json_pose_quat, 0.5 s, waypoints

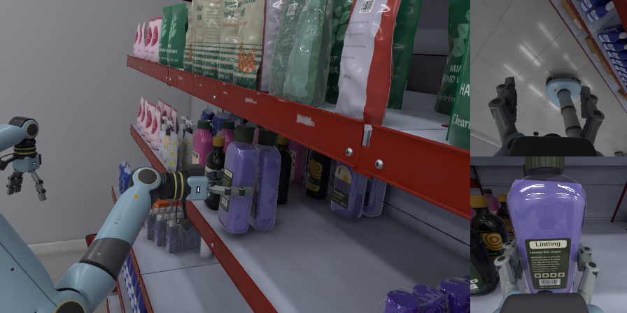R 567 -519 1239, 70 -71 -4, -71 -70 4, 85. L 615 241 1033, 0 0 -100, 0 -100 0, 104. Camera -275 -827 1546, 90 36 -26, 38 -92 7
{"right": {"position": [0.567, -0.519, 1.239], "rotation": [0.279, 0.671, -0.266, 0.633], "gripper": 0.085}, "left": {"position": [0.615, 0.241, 1.033], "rotation": [0.001, -1.000, 0.000, 0.001], "gripper": 0.104}}

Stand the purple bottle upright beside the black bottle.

{"right": {"position": [0.593, -0.500, 1.235], "rotation": [0.237, 0.665, -0.240, 0.667], "gripper": 0.076}, "left": {"position": [0.614, 0.241, 1.033], "rotation": [0.000, -1.000, 0.000, 0.000]}}
